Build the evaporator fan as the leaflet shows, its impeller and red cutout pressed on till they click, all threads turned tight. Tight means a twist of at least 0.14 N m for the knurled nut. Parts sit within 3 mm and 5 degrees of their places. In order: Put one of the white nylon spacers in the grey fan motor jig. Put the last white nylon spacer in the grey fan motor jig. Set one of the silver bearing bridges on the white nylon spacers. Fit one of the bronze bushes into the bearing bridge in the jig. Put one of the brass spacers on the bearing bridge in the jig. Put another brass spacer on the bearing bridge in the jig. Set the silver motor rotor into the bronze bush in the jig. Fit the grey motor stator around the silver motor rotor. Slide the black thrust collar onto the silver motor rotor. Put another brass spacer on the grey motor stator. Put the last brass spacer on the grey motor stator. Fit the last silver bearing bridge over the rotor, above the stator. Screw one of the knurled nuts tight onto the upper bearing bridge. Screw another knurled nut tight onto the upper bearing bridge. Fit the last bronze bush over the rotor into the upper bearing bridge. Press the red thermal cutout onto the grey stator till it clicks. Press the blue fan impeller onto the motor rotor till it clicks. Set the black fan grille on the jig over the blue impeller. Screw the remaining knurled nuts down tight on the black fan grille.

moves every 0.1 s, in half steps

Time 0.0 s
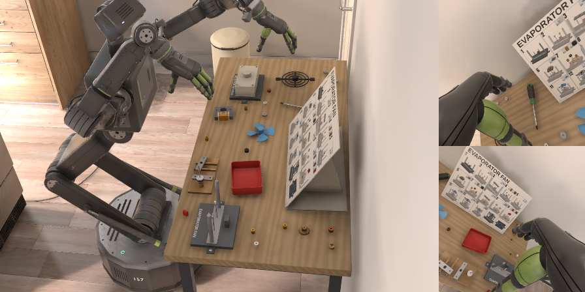C541 R463735588500600501599500484096t515488623i521606624m504606625r487607622l472604602e389735563 L531759677500600500401500516096t515512623i521394624m504394625r487393622l472396602e477745743

R497498503 L497498503
R497494503 L497494503
R497482503e500486500 L497484503e500486500
R497468503e500470500 L499468501e500470500
R499456504e500458500 L499456501e500458500
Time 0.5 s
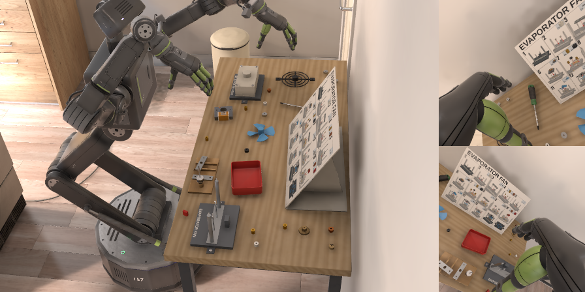C541 R463731588500600501599500484096t515488623i521606624m504606625r487607622l472604602e389732563 L531754677500600500401500516096t515512623i521394624m504394625r487393622l472396602e477742743

R499448504e501452501 L497448503e498454496
R497444503e502450504 L497444503e498452496
R497450503e501456501 L499450504e499456499
R499456501e500460500 L497458503e500458500
R499460501e500460500 L497460503e500460500
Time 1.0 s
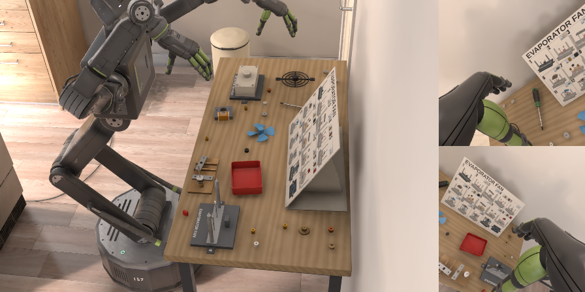C541 R463718587500600501599500484096t515488623i521606624m504606625r487607622l472604602e389720564 L531741677500600500401500516096t515512623i521394624m504394625r487393622l472396602e477730743

R497458503e499462499 L499458501e500460500
R497456503e501460499 L499456504e501460499
R497454503e500458500 L497454503e501458499
R497456503e500458500 L497456503e500458500
R499458504e500460500 L497458503e500458500
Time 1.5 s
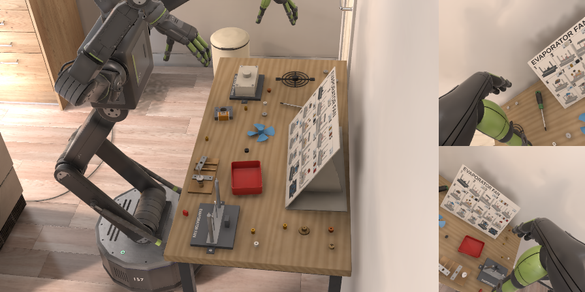C541 R463706587500600501599500484096t515488623i521606624m504606625r487607622l472604602e389708564 L531730677500600500401500516096t515512623i521394624m504394625r487393622l472396602e477718743

R497466503e498466496 L497466503e503464503
R497480503e500478494 L497480503e504478504
Le503492503
hold
hold
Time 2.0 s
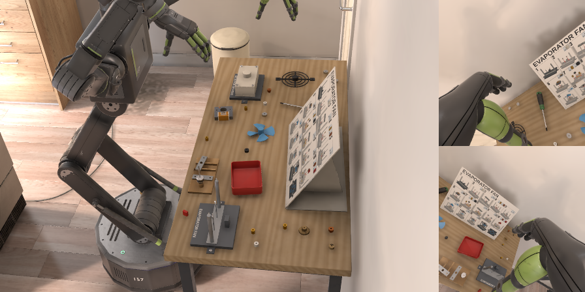C541 R463703587500600501599500484096t515488623i521606624m504606625r487607622l472604602e389703563 L532727677500600500401500516096t515512623i521394624m504394625r487393622l472396602e477713744

L497496503
hold
hold
L497498500497500500500
L496500496493498502500
L493502490489496506500
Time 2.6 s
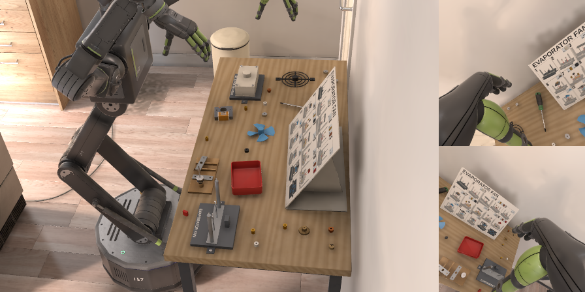C541 R463703587500600501599500484096t515488623i521606624m504606625r487607622l472604602e389703563 L531727676499600498401499516096t515512623i521394624m504394625r487393622l472396602e477713744

L489504485485496508500e500500500
L488504478481496509500e497498503
L485504475475492512500e500502503
L482504470471490517500e502506504
L479506467468488520500e502506504
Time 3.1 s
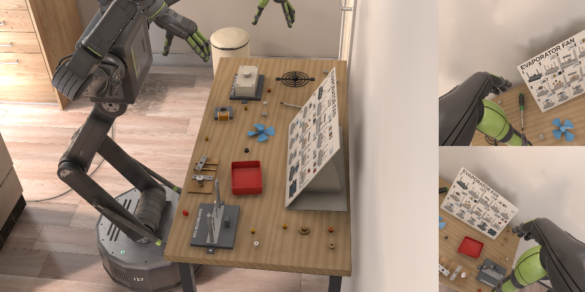C541 R463703587500600501599500484096t515488623i521606624m504606625r487607622l472604602e389703563 L528729668489597478401491510096t515512623i521394624m504394625r487393622l472396602e477714744

L477504463464486524500e502506504
L473500459460484529500e502506507
L468494457459482533500e502506507
L467492459456480539500e503508508
L467488456454476544500e503510508
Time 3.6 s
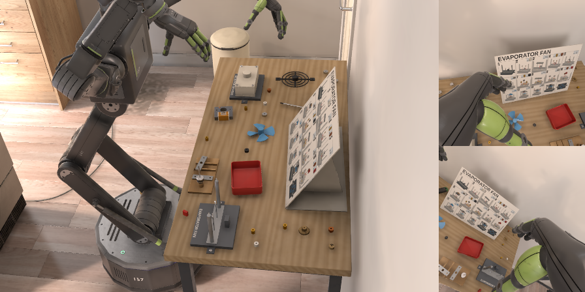C541 R463703587500600501599500484096t515488623i521606624m504606625r487607622l472604602e389703563 L520728655470576443407465503096t515512623i521394624m504394625r487393622l472396602e478716747

L467482456454474550500e503510508
L467476459454472559500e503510508
L469470463455470567500e503510508
L473466467455468573500e502512510
L476462473457466580500e503512511
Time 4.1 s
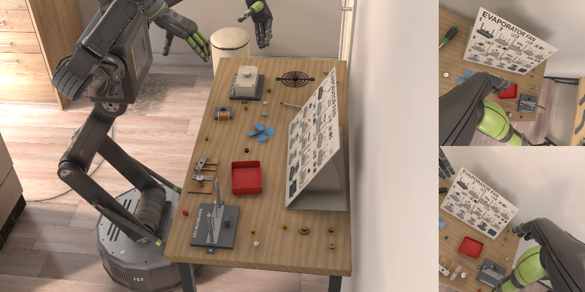C541 R463703587500600501599500484096t515488623i521606624m504606625r487607622l472604602e389703563 L512721643461530413435424504096t515512623i521394624m504394625r487393622l472396602e479718749

L482458478458466587500e503512511
L491456483461466592500e503512511
L500458489465468601500e502514510
L505456494465470606500e502512510
L513460501465472612500e502514513
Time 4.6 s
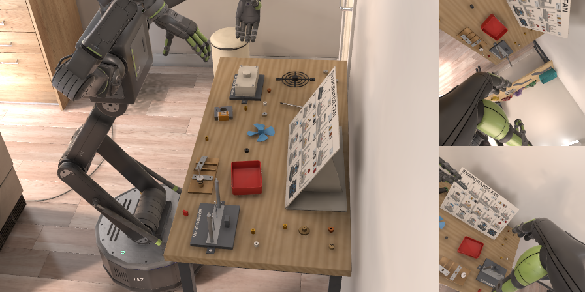C541 R463703587500600501599500484096t515488623i521606624m504606625r487607622l472604602e389703563 L511708637492473404511404526096t515512623i521394624m504394625r487393622l472396602e479721752

L520460505465474618500e502514513
L527458509464478625500e503512508
L537456513460480629500e502512510
L545456517456480628500e502512510
L550456519454478621500e500510508
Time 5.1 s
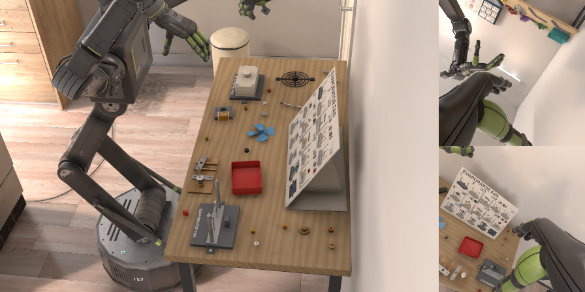C541 R463703588500600501599500484096t515488623i521606624m504606625r487607622l472604602e389703563 L523696640557473422578490561096t515512623i521394624m504394625r487393622l472396602e479724756

L553458522455476608500e500504503
L551464525460472591500
L545470525468470574500
L536478525476468562500
L527488527485468552500e498490493
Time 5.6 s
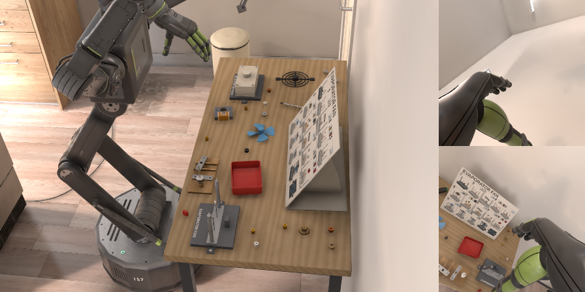C541 R463703587500600501599500484096t515488623i521606624m504606625r487607622l472604602e389703563 L537690645581507443542560568096t515512623i521394624m504394625r487393622l472396602e479722756

L518494530493468546500e500494492
L513506531499468543500e500494492
L507514536503470541500e498490493
L502522542507472539500e497494500
L501530550509474541500e497496503
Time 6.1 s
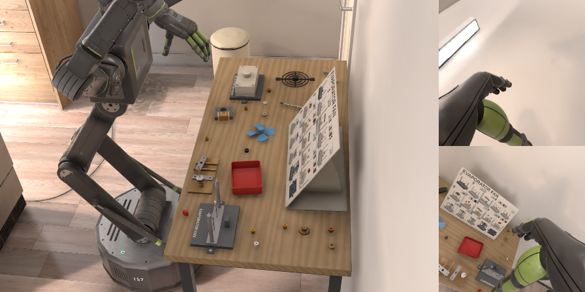C541 R463703587500600501599500484096t515488623i521606624m504606625r487607622l472604602e389703563 L542694655583545469489569572096t515512623i521394624m504394625r487393622l472396602e478720755

L499538554510476542500e499496501
L498546561509478544500e499502507
L497552565509480546500e499506510
L494556568508482548500e500508511
L492558568508482548500e501512514
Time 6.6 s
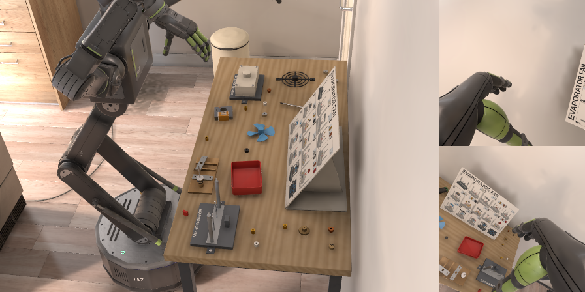C541 R463703587500600501599500484096t515488623i521606624m504606625r487607622l472604602e389703563 L541708672561578489450549571096t515512623i521394624m504394625r487393622l472396602e478721757

L487558567506484546500e501512514
L484554564503486547500e501516514
L481552562502488542500e501518517
L480546557502488540500e499514516
L478540550503490535500e499512513
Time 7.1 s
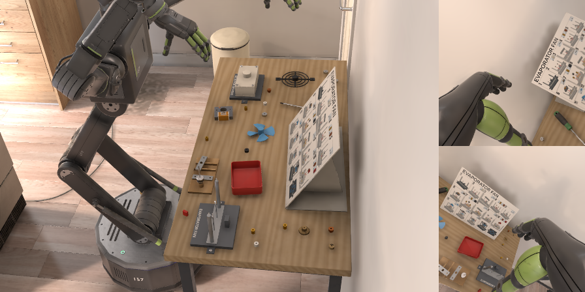C541 R463703588500600501599500484096t515488623i521606624m504606625r487607622l472604602e389703563 L536724688526597498427521565096t515512623i521394624m504394625r487393622l472396602e478725762

L478534545503492532500e499516513
L479526538500494527500
L483520530501496523500
L487514523502496515500
L491508516502498510500
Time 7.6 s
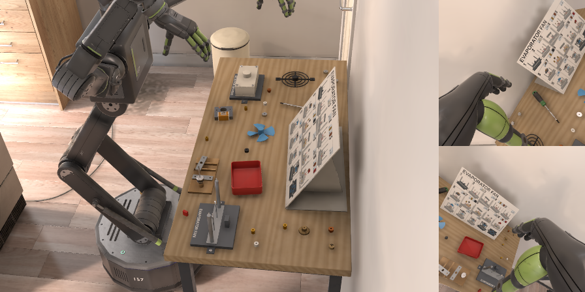C541 R463703588500600501599500484096t515488623i521606624m504606625r487607622l472604602e389703563 L530732697503600500421502561096t515512623i521394624m504394625r487393622l472396602e477728765

L493504510500500506500
hold
L497498503
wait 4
L496496504
hold
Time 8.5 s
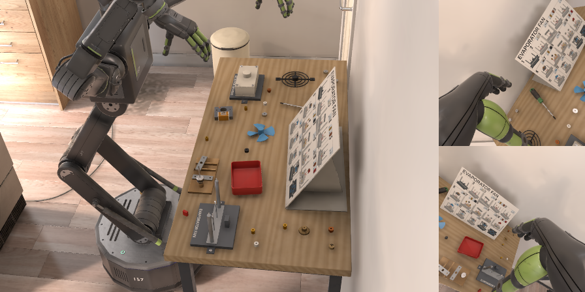C541 R463703588500600501599500484096t515488623i521606624m504606625r487607622l472604602e389703563 L529732699500600500421500561096t515512623i521394624m504394625r487393622l472396602e477728766

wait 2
R497498503
R499498504503500500500
R499500507508502497500
R498502511515504495500e490506496
R496502513521506495500e484506496
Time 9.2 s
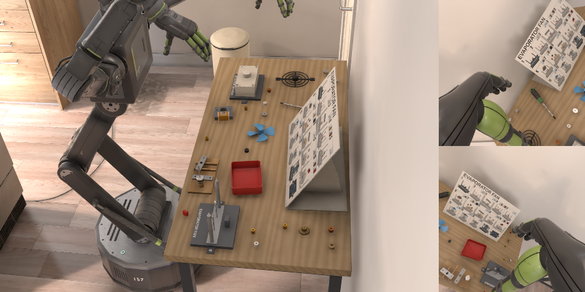C541 R464703589502600507599499483096t515488623i521606624m504606625r487607622l472604602e388704563 L529732699500600500421500561096t515512623i521394624m504394625r487393622l472396602e477728766

R496500516527508495500e483508495 L496496502
R498500520535510494500e480512492
R500498524544510494500e478516491
R500496527549512494500e477522490
R498492528556514495500e475526488
